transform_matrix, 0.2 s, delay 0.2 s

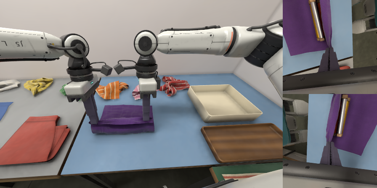R 377 -102 92, -26 5 -97, 95 -20 -26, 2. L 419 95 87, -27 5 -96, -94 19 27, 2. Base. Head -15 42. Camera 151 -22 427, 72 -19 -67, -26 -97 0
right matrix: 0.202 0.945 -0.257 0.377 0.979 -0.195 0.051 -0.102 -0.001 -0.262 -0.965 0.092; gripper: 0.002
left matrix: -0.202 -0.942 -0.267 0.419 -0.979 0.195 0.053 0.095 0.002 0.272 -0.962 0.087; gripper: 0.002
base: 0.000 0.000 0.000
head: -0.263 0.732

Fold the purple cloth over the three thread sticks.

right matrix: 0.208 0.921 -0.330 0.410 0.978 -0.195 0.072 -0.110 0.002 -0.338 -0.941 0.077; gripper: 0.003
left matrix: -0.201 -0.921 -0.334 0.450 -0.980 0.189 0.068 0.087 0.001 0.341 -0.940 0.073; gripper: 0.004
head: -0.264 0.732
